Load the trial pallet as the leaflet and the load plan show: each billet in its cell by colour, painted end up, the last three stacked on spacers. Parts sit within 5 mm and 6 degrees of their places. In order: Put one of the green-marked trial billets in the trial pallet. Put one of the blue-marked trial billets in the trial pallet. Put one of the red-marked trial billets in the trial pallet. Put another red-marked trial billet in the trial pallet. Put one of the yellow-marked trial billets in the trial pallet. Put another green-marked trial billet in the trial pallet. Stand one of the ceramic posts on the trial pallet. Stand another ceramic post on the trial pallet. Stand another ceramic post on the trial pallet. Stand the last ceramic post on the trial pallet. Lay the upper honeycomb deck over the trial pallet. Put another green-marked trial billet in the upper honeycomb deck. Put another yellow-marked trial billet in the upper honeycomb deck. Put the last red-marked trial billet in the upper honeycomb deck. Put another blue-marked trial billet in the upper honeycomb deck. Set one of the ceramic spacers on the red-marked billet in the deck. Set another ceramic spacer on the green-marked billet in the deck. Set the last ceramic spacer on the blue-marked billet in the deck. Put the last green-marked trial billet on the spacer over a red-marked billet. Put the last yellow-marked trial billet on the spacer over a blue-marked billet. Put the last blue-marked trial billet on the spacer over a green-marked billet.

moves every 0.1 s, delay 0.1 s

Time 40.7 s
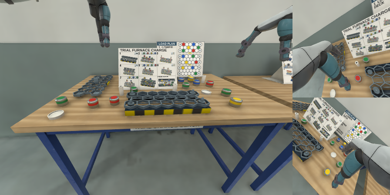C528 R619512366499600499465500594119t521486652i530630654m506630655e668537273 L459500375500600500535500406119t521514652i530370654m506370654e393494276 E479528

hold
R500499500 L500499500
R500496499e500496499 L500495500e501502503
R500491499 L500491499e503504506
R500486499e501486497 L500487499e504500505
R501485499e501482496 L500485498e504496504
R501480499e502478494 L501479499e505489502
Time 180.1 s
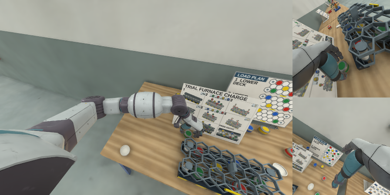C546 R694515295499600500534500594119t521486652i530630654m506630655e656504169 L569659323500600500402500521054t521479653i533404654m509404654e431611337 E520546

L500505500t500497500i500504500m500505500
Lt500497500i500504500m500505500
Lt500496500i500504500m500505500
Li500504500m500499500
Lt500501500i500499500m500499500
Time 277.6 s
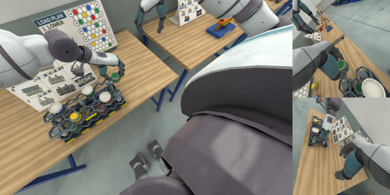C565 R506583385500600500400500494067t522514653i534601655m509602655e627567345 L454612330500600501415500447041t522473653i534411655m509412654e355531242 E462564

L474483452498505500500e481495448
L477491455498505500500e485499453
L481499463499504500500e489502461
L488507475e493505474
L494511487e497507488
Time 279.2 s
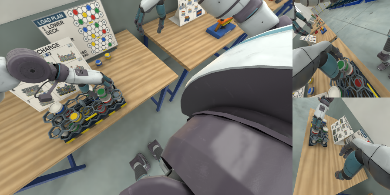C565 R506583385500600500400500494067t522514653i534601655m509602655e627567345 L445613311500600500412500452041t522473653i534411655m509412654e348533220 E462564

hold
hold
L501502499
L501505499
L501506499
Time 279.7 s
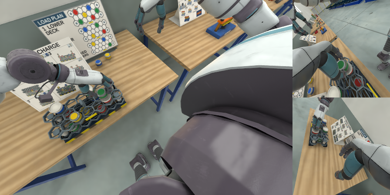C565 R506583385500600500400500494067t522514653i534601655m509602655e627567345 L445614311500600500412500452041t522473653i534411655m509412654e348533220 E462564

L500503500
L500502500t501475494m500512497
L500503500t500481496i499510498m500509498
L500503499t500493499i500503499m500503499
Lt501500500i500499500m500500499
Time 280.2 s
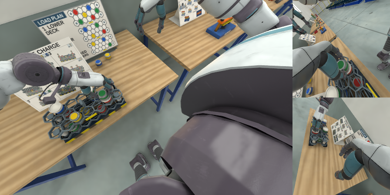C565 R506583385500600500400500494067t522514653i534601655m509602655e627567345 L445616311500600500412500452042t521474653i534411655m509412655e348535220 E462564

Lt500501500m500499500
L500501500i500499500
Lt500501500m500499500
Lt501502500i500497500m500497500
Lt501506500i500494500m500493500
Lt500505500
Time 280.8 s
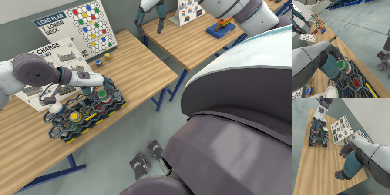C565 R506583385500600500400500494067t522514653i534601655m509602655e627567345 L445617311500600500412500452051t522478653i534407655m509407655e348535220 E462564

Lt500503500
Lm500499500
L500496500
L500490500e500492499
L500481501e500488499
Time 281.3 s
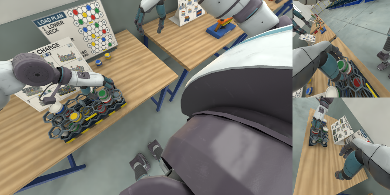C565 R506583385500600500400500494067t522514653i534601655m509602655e627567345 L445614311500600500412500452057t522481653i534403655m509403655e348534220 E462564

L499473504e500485499
L497473513500497500500t500503500i500497500m500497500e501486503
L494480527500493500500t499504500i500495500m500496500e503488511
L491492540499489499500m500496500e506493521
L489502550500486500500t500502500e508496528
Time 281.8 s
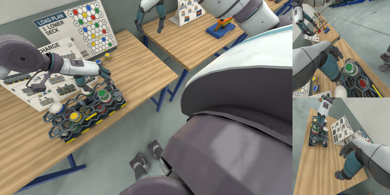C565 R506583385500600500400500494067t522514653i534601655m509602655e627567346 L443605321500600499416500445064t521484653i534399655m509400655e349528224 E462564

L487508556500485500500e509498532
L488511556501486500500e511501534
L488513556501486500500e512503534
L488513555501487501500e513504534
L488515554501488501500e514506534
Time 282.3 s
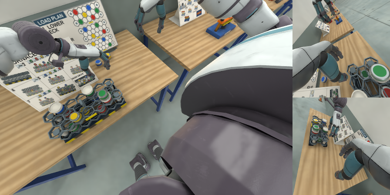C565 R506583385500600500400500494067t522514653i534601655m509602655e627567345 L437610348501600498432499427066t522485653i534399655m509399655e354529241 E462564

L488516555502488501500e515507534
L488515556502488501500e517506534
L488516555501488501500e519508535
L488516555501488501500e520509535
L488516555502487501500e522509534
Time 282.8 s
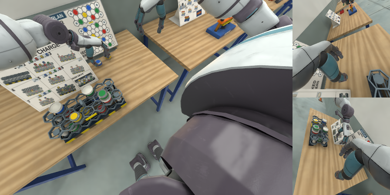C565 R506583385500600500400500494067t522514653i534601655m509602655e627567345 L431618376501600498448499415066t522485653i534399655m509399655e364533259 E462564

L488517555502487501500e524510534
L488516555502486501500e526510534
L488519554501485501500e529512535
L487520553501484501500e531513535
L487522552502485501500e533515534
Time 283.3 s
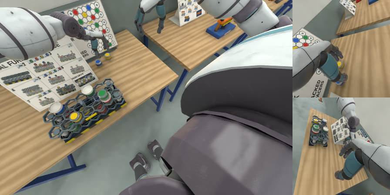C565 R506583385500600500400500494067t522514653i534601655m509602655e627567345 L425626403501600499470499404066t522485653i534399655m509399655e377539277 E462564

L488530548502485501500e535521533
L490535539501488501500e533524528
L492536527501492502500
L495532515502495502500
L498524506
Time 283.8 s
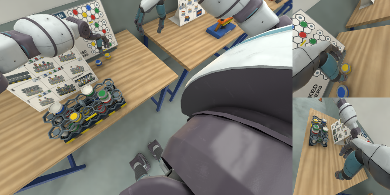C565 R506583385500600500400500494067t522514653i534601655m509602655e627567345 L421643420501600499488499401066t522485653i534399655m509399655e392551289 E462564

L499513501
L499506500
hold
hold
hold
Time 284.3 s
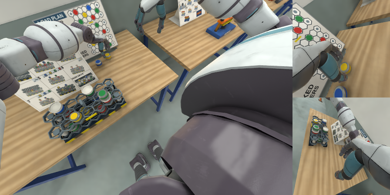C565 R506583385500600500400500494067t522514653i534601655m509602655e627567345 L421645420500600500489500401066t522485653i534399655m509399655e393553289 E462564

L500506500
L500512501t500498500i500502500m500502500
L501518501t500494500i500505500m500505500
L500517501m500505500
L500514501i500505500m500505500
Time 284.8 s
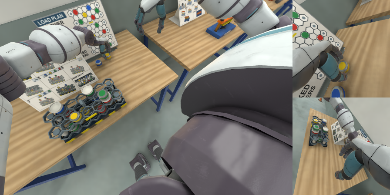C565 R506583385500600500400500494067t522514653i534601655m509602655e627567345 L421651421500600500489500401057t522481653i534403655m509403655e395557290 E462564

L500511500t500496500i500505500m500505500e505505502
Li500505500m500505500e503501502
Lt500496500i500505500m500506500
Lt500496500i500505500m500506500
Lt500496500i500505500m500502500
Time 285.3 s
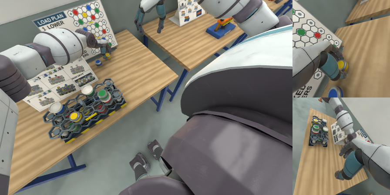C565 R506583385500600500400500494067t522514653i534601655m509602655e627567345 L421654421500600500489500401045t522475653i534410655m509410655e396559290 E462564

Lt500501500i499500500m500500499
Lt500492498i499504499m500505498
Lt501482496i499509498m500510497
Lt502474494i499513497m500514496
hold
Li498513497m500514496
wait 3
L500492499
L500484498
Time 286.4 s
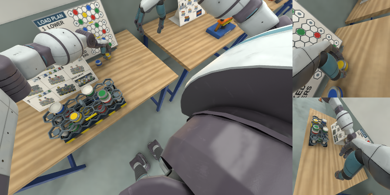C565 R506583385500600500400500494067t522514653i534601655m509602655e627567345 L421654420500600500488500401042t522473653i534411654m509412654e396558290 E462564

L500468495
L500457489500501500500e480467490
L499452475e470460481
L497457462499502499500e463460472
L494464452499502499500e460464465
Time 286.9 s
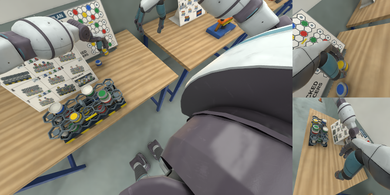C565 R506583385500600500400500494067t522514653i534601655m509602655e627567345 L420636412499600501487500401042t522473653i534411654m509412654e384543282 E462564

L491471448499502499500e461470461
L490476446499502499500e463474458
L489478446499502499500e466477457
L488480446499502499500e468480455
L486480446499503500500e470481454
